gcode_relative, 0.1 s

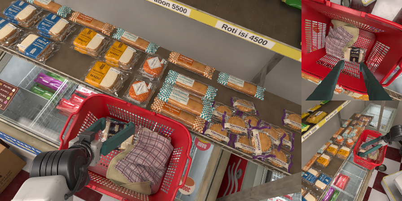R 466 569 992, 44 45 -77, -83 53 -16, 87. Camera 360 233 1836, 29 41 -86, 92 -37 13

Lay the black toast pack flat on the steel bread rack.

G91 G1 X0.6 Y-2.4 Z-2.6 A0.1 B0.6 C0.2 S86.5
